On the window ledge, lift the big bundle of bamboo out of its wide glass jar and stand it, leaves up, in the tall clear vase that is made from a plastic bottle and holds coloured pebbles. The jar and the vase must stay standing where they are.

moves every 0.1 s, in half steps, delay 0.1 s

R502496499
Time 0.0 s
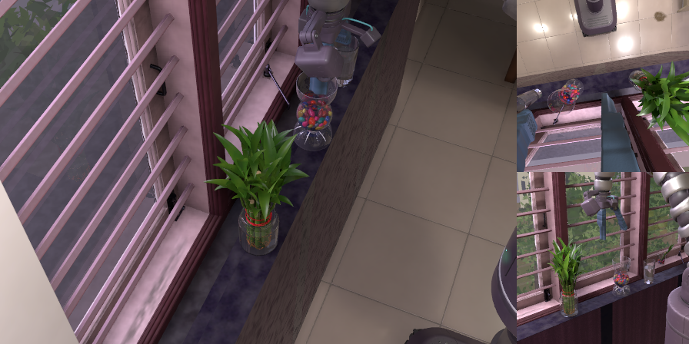C554 R530771503499600500460500408116e581674479

R506504491501498502500
R512518479502496506500
R516534464504494509500
R519546454505490514497
R522556445506488515500
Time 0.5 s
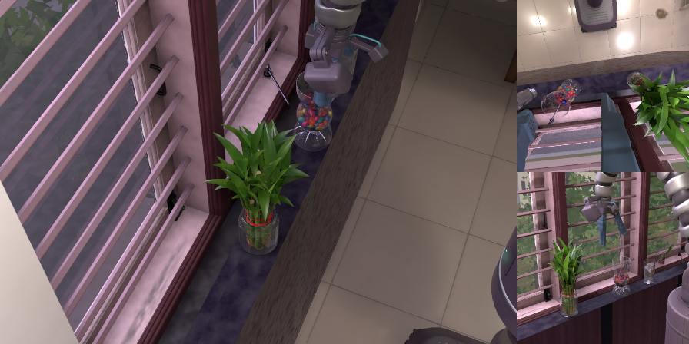C554 R532777498494600502464500407116e584673476

R524560438507488517500
R521568433508486521500
R517570431509484523500
R512574427509482523497
R505576425510480527500
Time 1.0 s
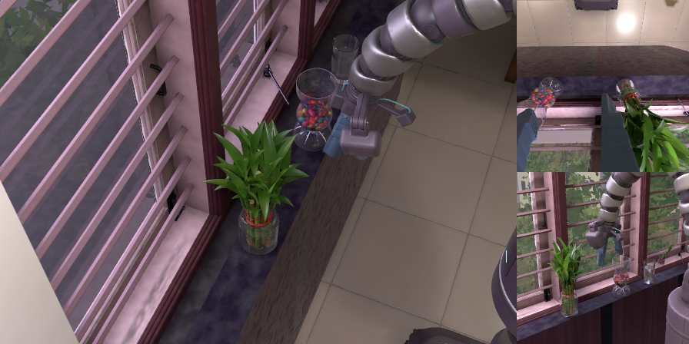C554 R537796480476597509477503403110e593675463

R497574424511486529500
R488574425509498530500
R479570429509510530500
R466564436511514532500e456594371
R459552443511512532497e460598376
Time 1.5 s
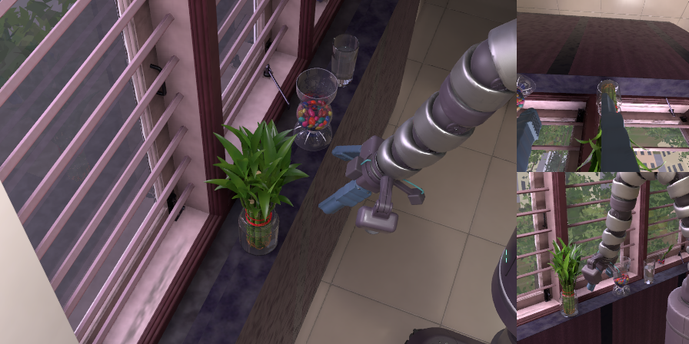C554 R533817460452586518478508403110e588691440

R460540458508512529500
R464530467508510524500
R470520475506506518500
R481512484503504510500
R493504493
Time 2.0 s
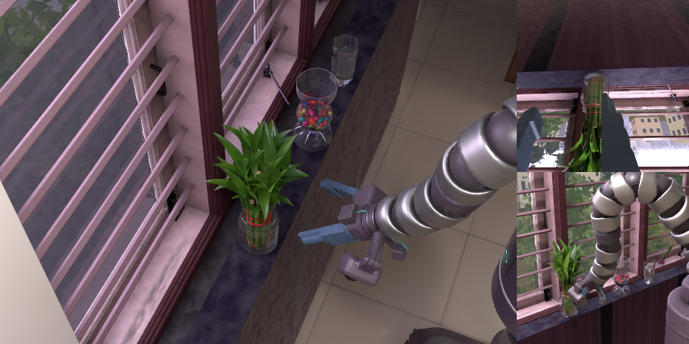C554 R523827450437572529468509406107e580713413

hold
hold
hold
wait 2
R506496501
hold
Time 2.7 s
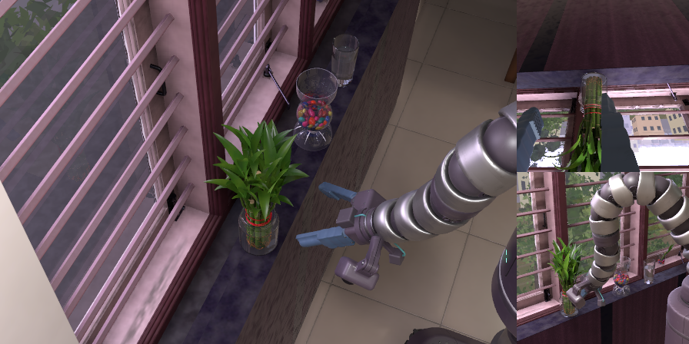C554 R522828450437572529467509406107e580715411

hold
hold
R486496508503498508500
R466496515505498514500
R447496519507498520500
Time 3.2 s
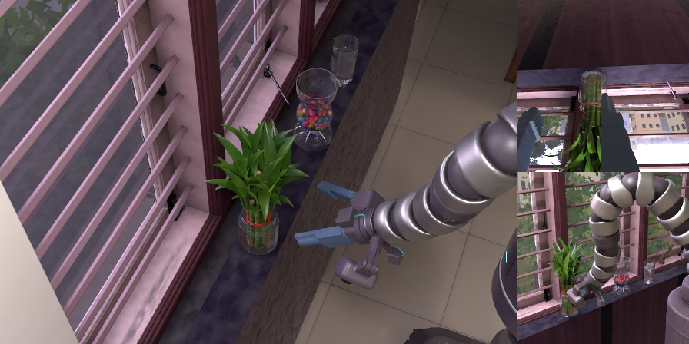C554 R520828451434570529468510406107e580716410

R436494521508498524500
R434494521508498529500
R434492521509498530497
R445492520509498526500
R458496518506498518493
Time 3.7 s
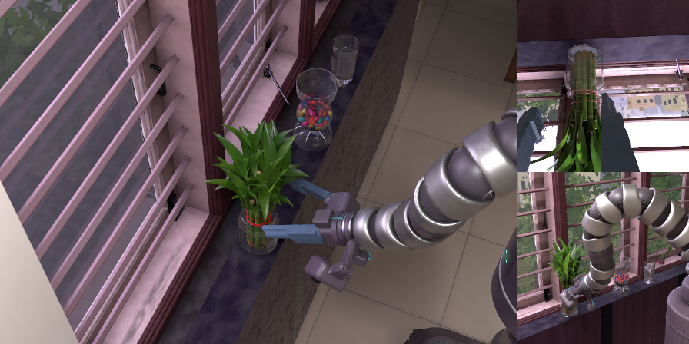C554 R503828456421552533467510406104e572730410

R459492515503498515500
R459494515501498512497
R463496514503498510500
R470494517503498510487
R484492516
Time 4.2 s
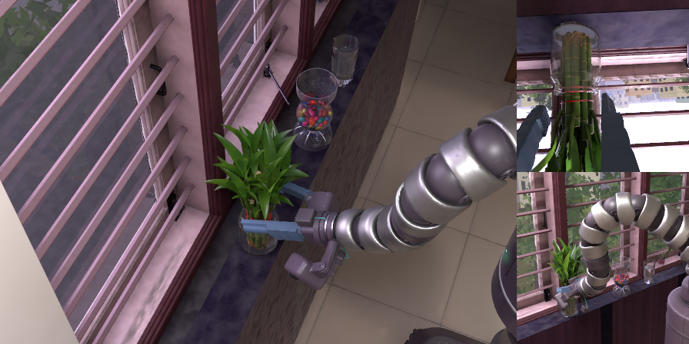C554 R492828460416542534467509406093e567739414

R498492514501500504484
R504494512501500502500
Re495496521
R502496503
hold
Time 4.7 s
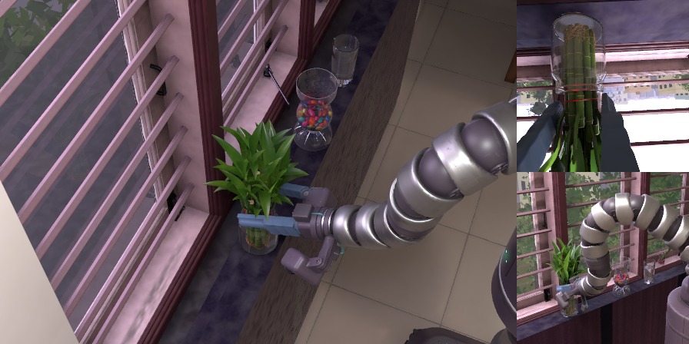C554 R491827463415540534467509406070e565740418

hold
R503496500500500500494
hold
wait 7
R504494502
hold
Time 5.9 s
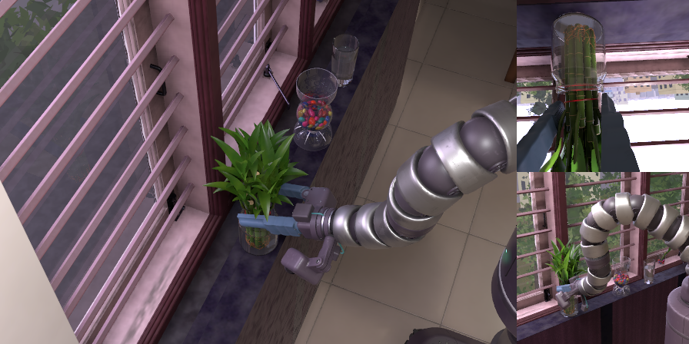C554 R491827463415540534467509406068e565740419

hold
hold
R503496500500500500490
hold
hold
hold
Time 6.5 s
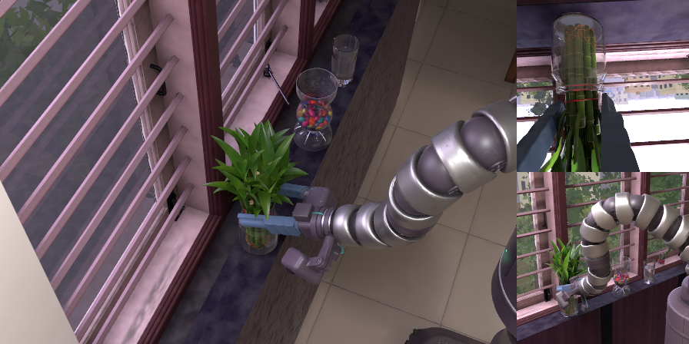C554 R491827463415540534467509406067e565740419

R503486500
R503468500
R504452502
R504442502
R504436502
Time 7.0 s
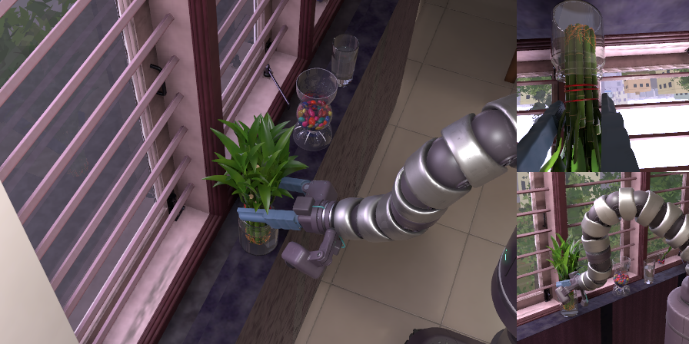C554 R491820463415541533467509406067e567735418

R501426502
R501418502
R501406502
R502398503
R504396509e542420507
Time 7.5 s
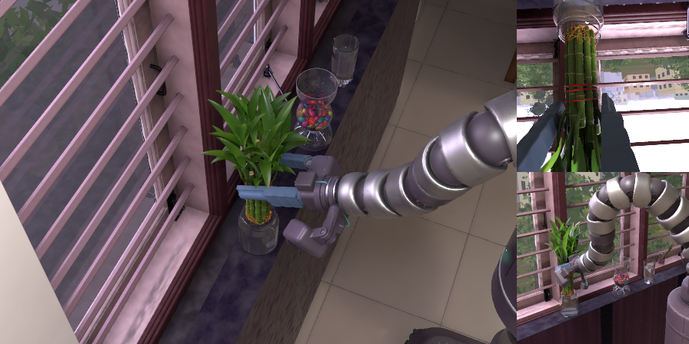C554 R491799463415541533468509406067e575717417

R509400523e541422522
R520408542
R530426562
R539454578501498502500
R540476587
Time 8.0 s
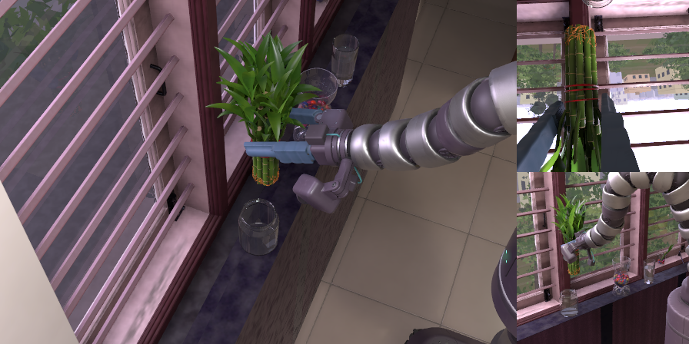C554 R496777474415540533468509406067e586696425

R544490592498500501500e514484601
R544496592500500500500e515488600
R547498592
R546498590500500500500
R546498590500500500500
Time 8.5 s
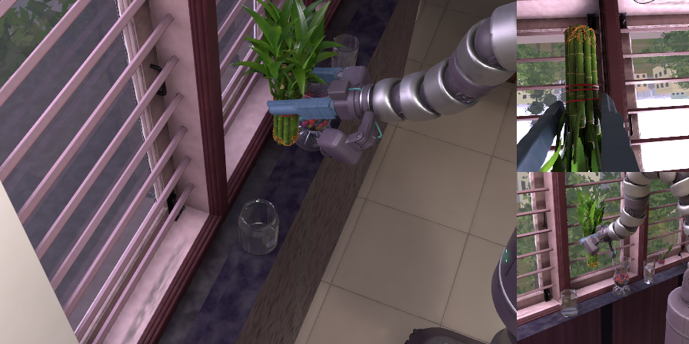C554 R507776499414540531470509405067e591691452

R544498592
R544496592501500502500e531502594
R544496589e535502593
R544498584500498500500e532504583
R539498575
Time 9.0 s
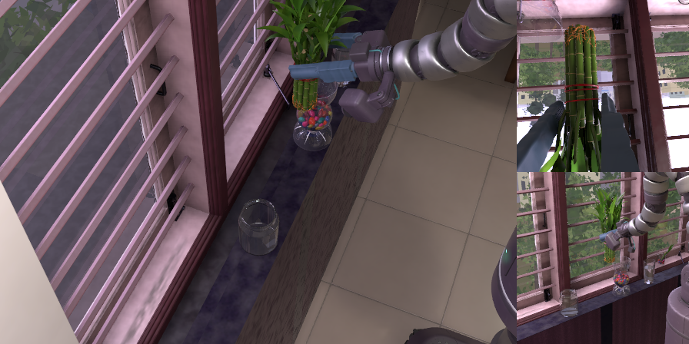C554 R518776524413540530471509405067e599691477

R531498564
R523496545
R518496532
R513498518
R507498507
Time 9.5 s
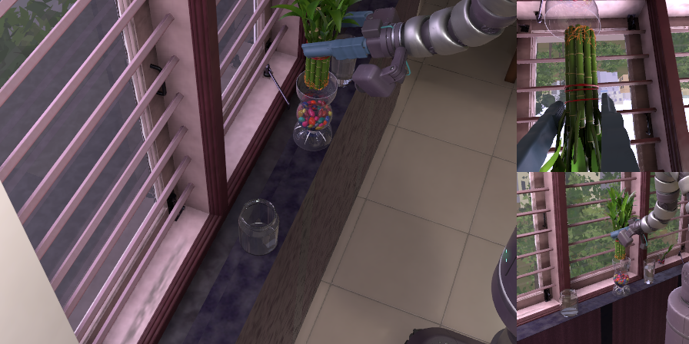C554 R525776539413540529472509404067e605692491

hold
hold
R502496496500498500500
hold
hold
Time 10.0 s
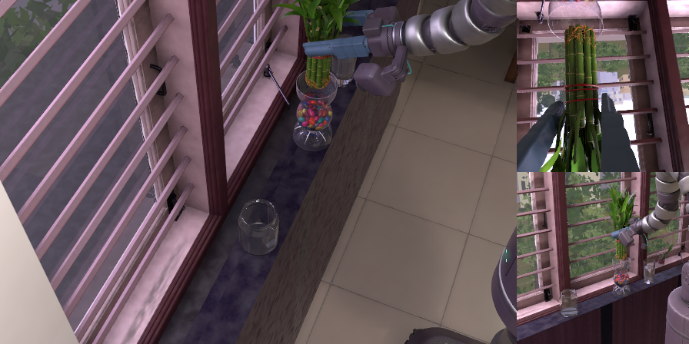C554 R525777539413540529472509404067e606692492

hold
hold
hold
R501494494
hold
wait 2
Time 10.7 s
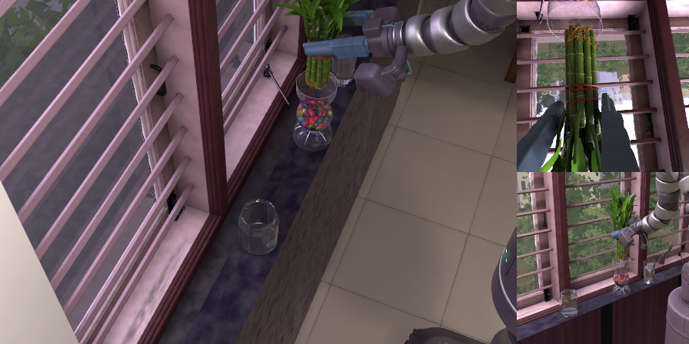C554 R525776539413540529472509404067e606692492

R501512502
R501530504
R501544504
R501544502503500500500
R502540499
R503532498
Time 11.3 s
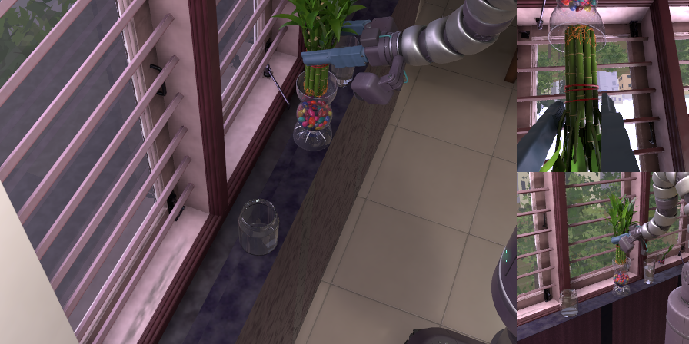C554 R525786540413540529473509404067e601700495

R503514498
Re503502508
hold
hold
hold
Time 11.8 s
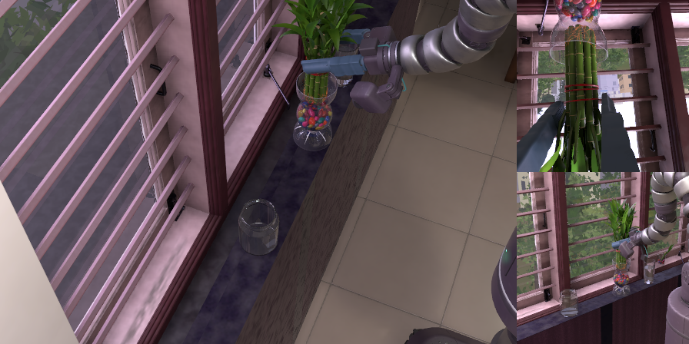C554 R525791540413540529472509404067e600704498

R500500497
R502504496
R503506498
R503506498
R503506498
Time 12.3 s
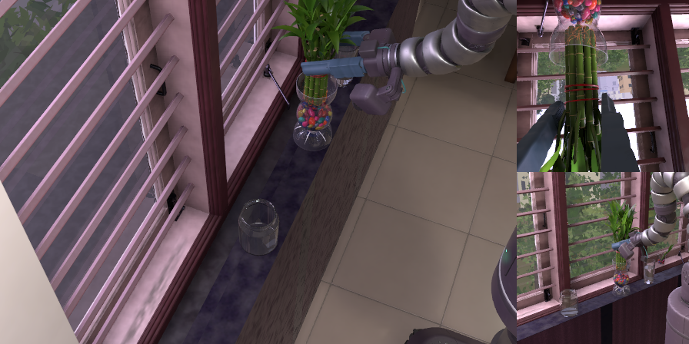C554 R525792540413540529472509404067e599706498

R503508498
R503508498
R502506499
R502506499
R502506496
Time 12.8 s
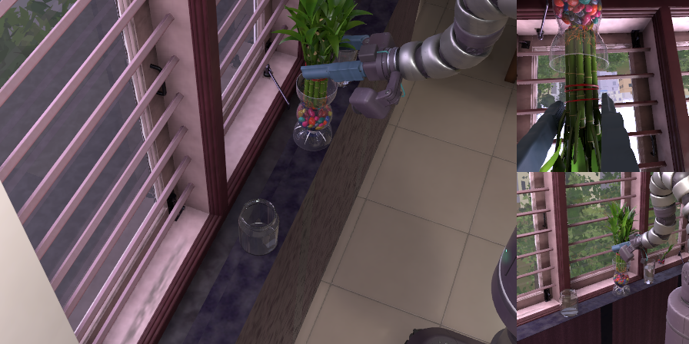C554 R525796540413540529472509404067e598709499

R502506496
R502506496
R503506498
R502506499
R502506499
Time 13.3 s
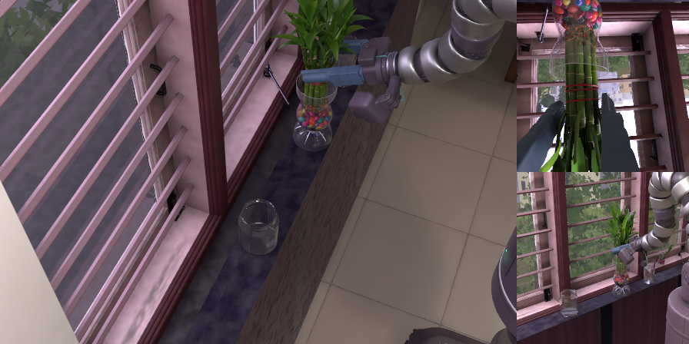C554 R525799540413540529472509404067e597711500

R503506498
R502506496
R502506496
R500506497
R500506497
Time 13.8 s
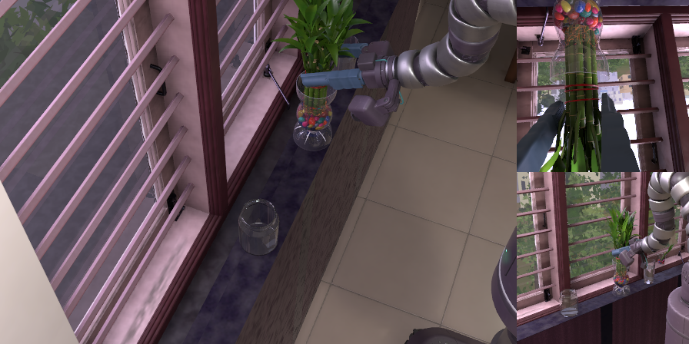C554 R525801540413540529472509404067e596714500

R502508496
R500494497
R500492497
hold
hold
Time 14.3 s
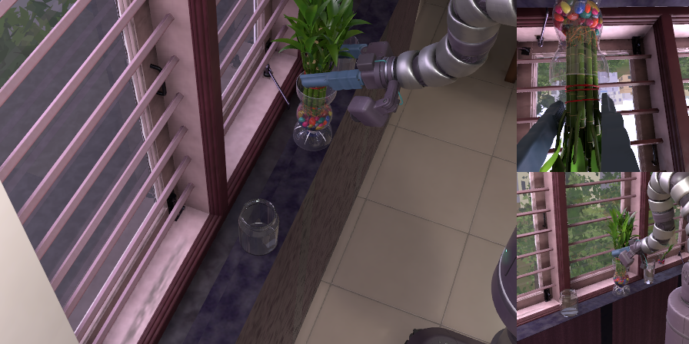C554 R525802540413540529472509404067e596714500

hold
hold
R503498498
R503502498
R502504496
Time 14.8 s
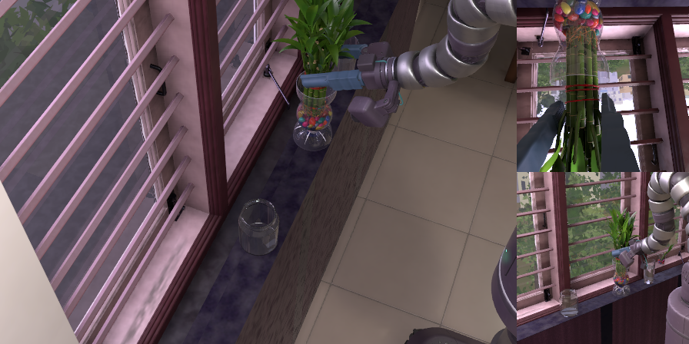C554 R525802540413540529472509404067e596715501

R502504496
R500506497
R500506497
hold
hold
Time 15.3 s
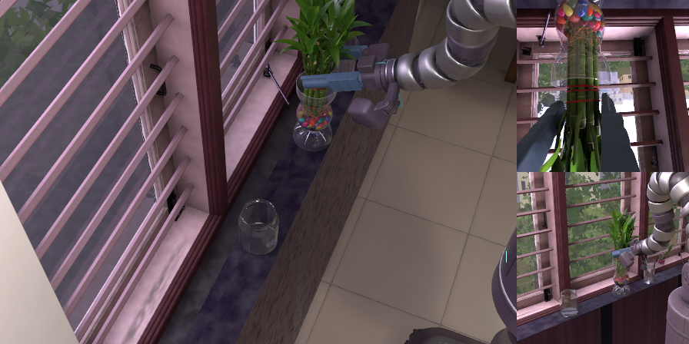C554 R525803540413540529472510404067e595716500

hold
R500504493497500500510
R499504488496500501521
R498502484
R501496484498500501519
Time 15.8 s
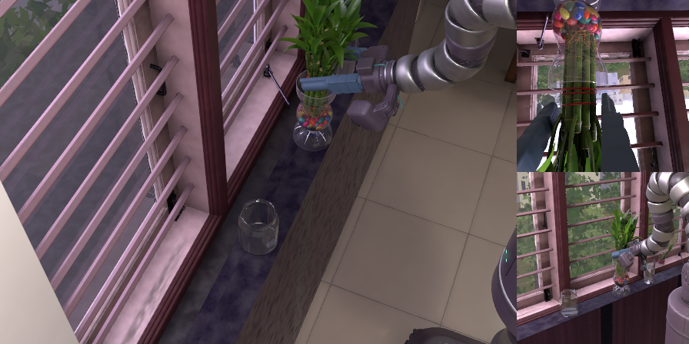C554 R525804539413540529472509404086e594716500

R514494482499500496500
R530496481497500492511
R544494478495500489500
R551494478493500487500
R554494479490500483500e532450489
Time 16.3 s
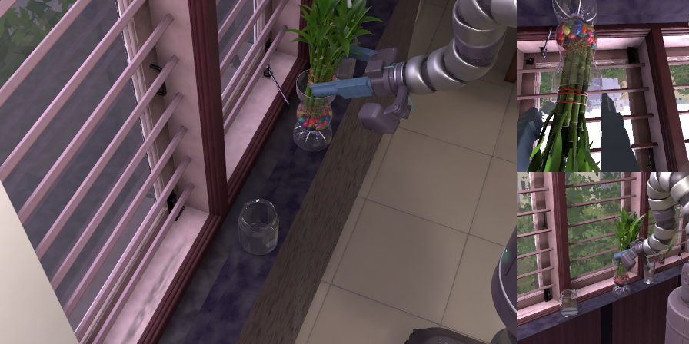C554 R532804534416546528472508404108e596712497

R556496479487500475500e539436492
R565494478485502472500e549428492
R573492475485502472500
R568494475486500473500
R559494479487500475500
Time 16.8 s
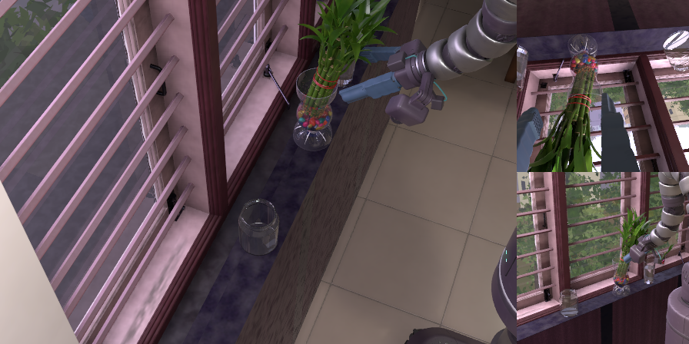C554 R549803529429567522472501404108e608696494

R547496486490500480500
R533494491492500486500
R518496494
hold
hold
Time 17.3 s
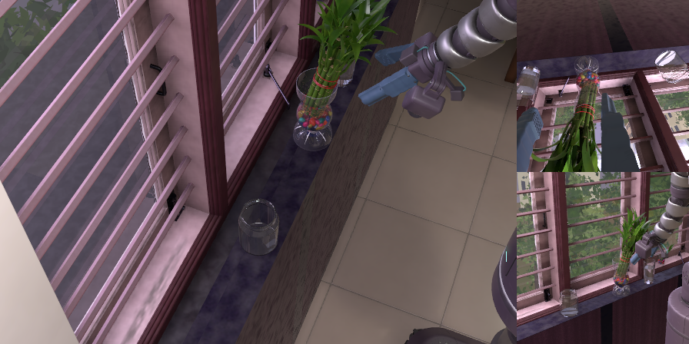C554 R558802526438576517472498404108e620687497

hold
hold
hold
hold
hold
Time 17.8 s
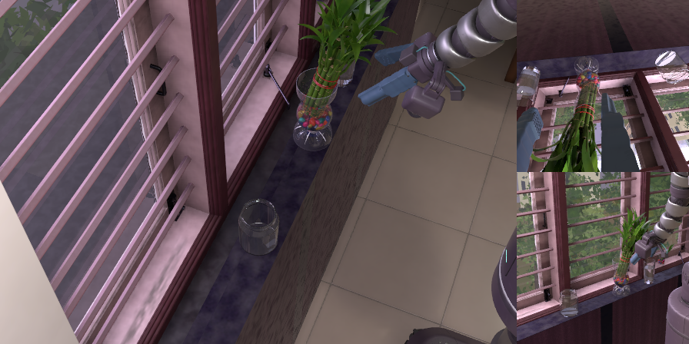C554 R558802526438577517472498404108e620687497

hold
hold
hold
hold
hold
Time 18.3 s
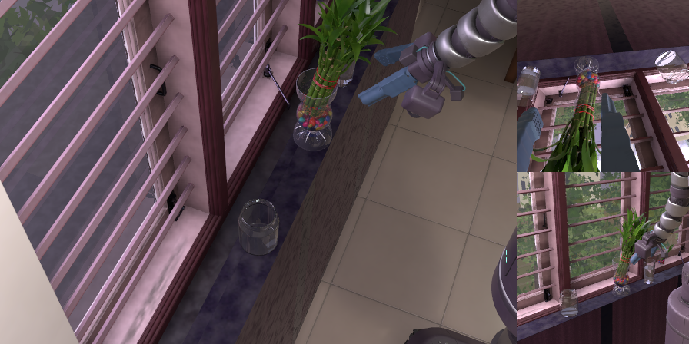C554 R558802526438577517472498404108e620687497

done
